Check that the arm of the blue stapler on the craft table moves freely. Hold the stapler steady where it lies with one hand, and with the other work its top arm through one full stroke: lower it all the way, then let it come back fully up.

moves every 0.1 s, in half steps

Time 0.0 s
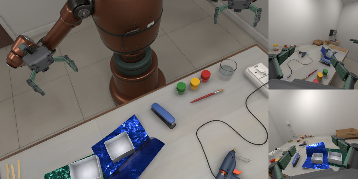C556 R415648363571507430430494428138e345706465 L590652428463507407408513537138e603700558

R500500500500500500460 L500500500500500500460
R513506498501500502460 L490504493504498501460
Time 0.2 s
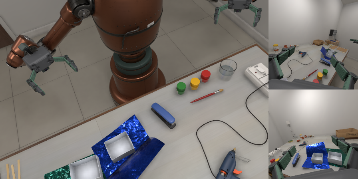C556 R415648363571507430430494428138e345706465 L590652428463507407408513537138e603700558

R531516492507502504460 L471510477508494500460
R562532488512504510460 L446518457516490501460
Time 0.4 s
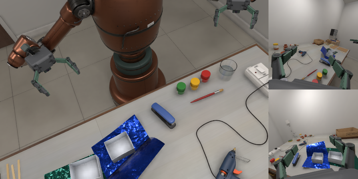C556 R418649362571509430430494429122e344705464 L587654426465510407407512536122e604698558

R585548485517506513460 L425526441523486498460
R604560492520504516460 L412532431527482499460e580356467
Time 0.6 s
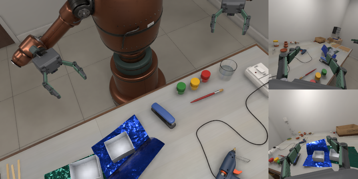C556 R423653361569514429429495429109e342701462 L582655422468514406406510534108e609691558

R609562498522506517460 L404536427529482500460e580352429
R610564509524506517465 L404538427529482500460e565396388
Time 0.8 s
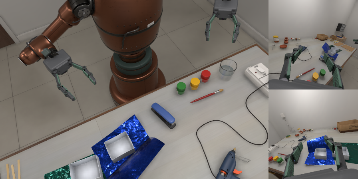C556 R433658361568522430429496430090e340696457 L574658415473522406405507529090e616678553

R606564516524506517500 L410538429531482501460e543454344
R605566524522504517500e514452400 L415536428531480501460e522496313
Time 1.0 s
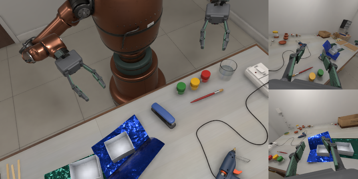C556 R444665362564532430427497432068e339691449 L565663408479532408403504524067e621672541

R604566530522504517500e529460392 L413536427531480501460
R602570535524504517500 L409538424532480499460
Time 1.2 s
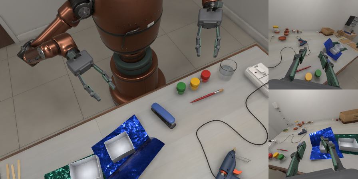C556 R453671364562539432426498432065e341688441 L557666401484540410402502518049e622673525

R599568539524506517500 L407540424532482499460
R596570544524506517500 L407542424530482498460
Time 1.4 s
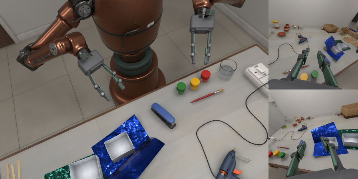C556 R462677368558547433425499434065e345685430 L550670394489548413401501513031e619674506

R595572546522506517500 L409546424529482500464
R593574547518504516500 L409548424525484499500
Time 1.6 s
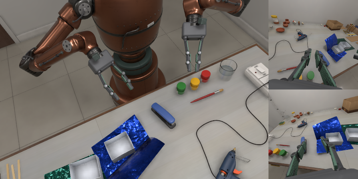C556 R470683371554554435424500436065e353684420 L542674388494555417400500507013e614674489

R592576549515502513500 L414552423521488500500
R588580550512500508500 L416554422515492500500
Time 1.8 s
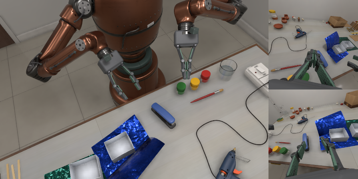C556 R476688374552557437423499436065e362687412 L536677383497559420400500504000e606675476

R586584548507500504500 L422560424
R578588541 L430564424
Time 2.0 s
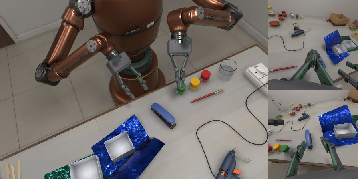C556 R485697379551560438423500437065e371693409 L528683374498563422400500502000e600676468

R570588532 L439568429
R555582520 L455564437
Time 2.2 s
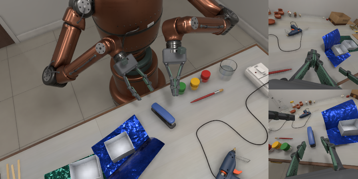C556 R491705382551560438423500437065e377699409 L523689368499563422400500502000e594679463

R538572507 L470558452
R521552500 L487542467
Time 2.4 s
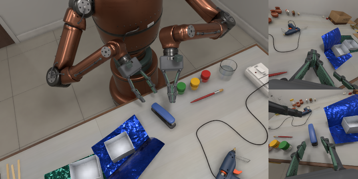C556 R494711382551560438423500436065e380704411 L520694364498563422400500502000e591681461

R509528498 L496524484
hold
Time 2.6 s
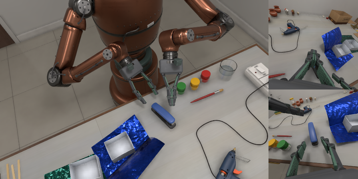C556 R495713382551560438423500436065e380705413 L520696362498562422400500502000e589683461

hold
L499500502
hold
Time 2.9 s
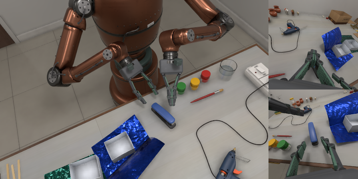C556 R495713382551560438423500436065e380705413 L520696362498562422400500502000e590683461

R506508493 L499504498
R516524482 L497512489
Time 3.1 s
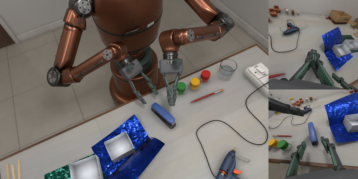C556 R495713382551560438423500436065e380705413 L520696362498562422400500502000e590683461

R523542469 L497524480
R526554466 L495534474
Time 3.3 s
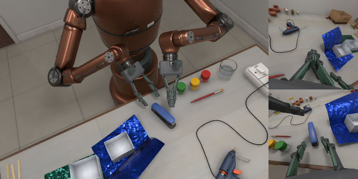C556 R497717380551560438423500436065e381706413 L520698361498562422400500502000e589684461

R523554471 L497540474
R518548480 L496542478498500499500
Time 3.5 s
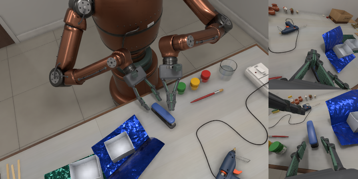C556 R499722376551560438423500436065e382708414 L519701358498562422400500502000e588685461

R512536487 L497544482
R506526493 L498542487
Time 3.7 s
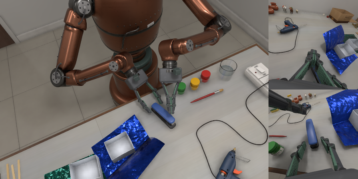C556 R500725375551560438423500436065e382709415 L519704357498562422400500502000e587687461

R503514497500500500465 L498536491
L499528496
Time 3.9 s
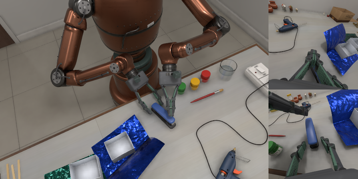C556 R501727375551560438423500436064e382710416 L519709356498562421400500502000e586688461

R500502500 L500520500
hold
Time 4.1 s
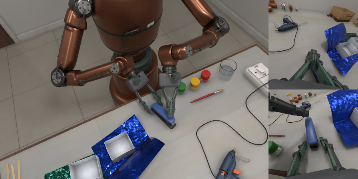C556 R501727375551560438423500436052e382710416 L519711355498562421400500502000e586689462

hold
hold
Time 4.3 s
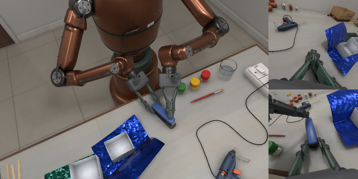C556 R501727375551560438423500436038e382710416 L519711356498562421400500502000e586690462

hold
hold
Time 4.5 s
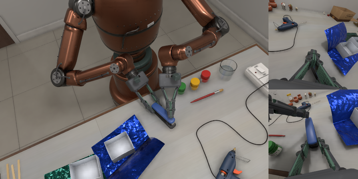C556 R501727375551560438423500436038e382710416 L519711356498562421400500502000e586690462

hold
hold
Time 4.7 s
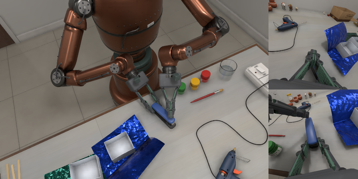C556 R501727375551560438423500436038e382710416 L519711356498562421400500502000e586690462

L500500500
L501506498
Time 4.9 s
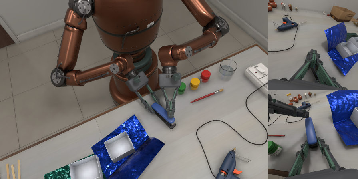C556 R501727375551560438423500436038e382710416 L519711356498562421400500502000e586690462

L501514498
L501520498
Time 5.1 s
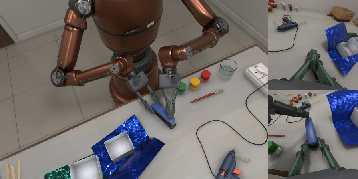C556 R501727375551560438423500436038e382710416 L519712355498562421400500502000e586690462

L502522499
L502522499
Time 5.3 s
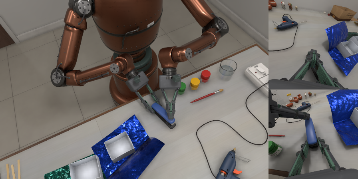C556 R501727375551560438423500436038e382710416 L519714355498562421400500502000e585691463

L502524501
L500524500
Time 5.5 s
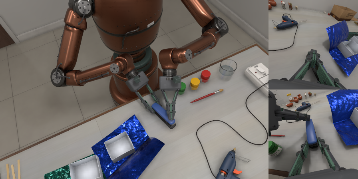C556 R501727375551560438423500436038e382710416 L519716355498561421400500502000e585692463

L500522500
L500520500
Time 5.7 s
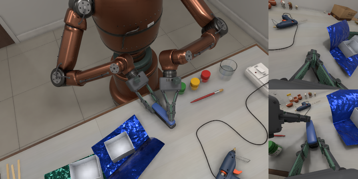C556 R501727375551560438423500436038e382710416 L519718355498561421400500502000e585693464

L499516502
L499516502
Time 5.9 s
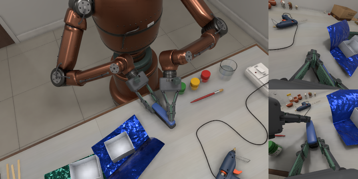C556 R501727375551560438423500436038e382710416 L519718355498561421400500502000e585693464

hold
hold
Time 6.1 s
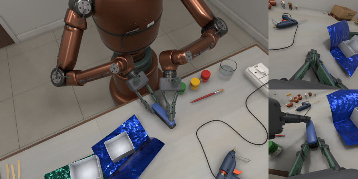C556 R501727375551560438423500436038e382710416 L519718355498560420400500502000e585693464

hold
hold
